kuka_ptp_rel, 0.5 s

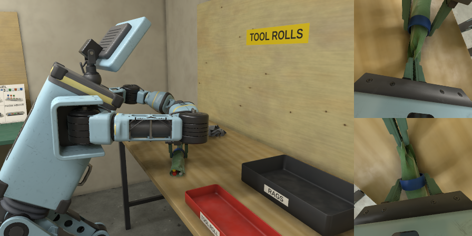R joints 119 24 -94 106 82 -74 20, 482 -17 31, 10 20 -98, 89 -46 0, 57. L joints 120 31 -101 84 125 -66 -76, 525 69 29, -27 -51 -82, -89 46 0, 3. Torso joints 344. Base. Camera 11 -1136 501, 37 90 -24, 92 -39 -2

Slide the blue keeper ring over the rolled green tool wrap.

R: PTP_REL {A1 -0.07, A2 1.77, A3 0.04, A4 1.86, A5 -0.19, A6 -0.08, A7 0.09}
R: GRIP(51.8)
L: PTP_REL {A1 -0.06, A2 -0.04, A3 0.08, A4 -0.32, A5 0.04, A6 -0.19, A7 -0.22}
L: GRIP(3.5)
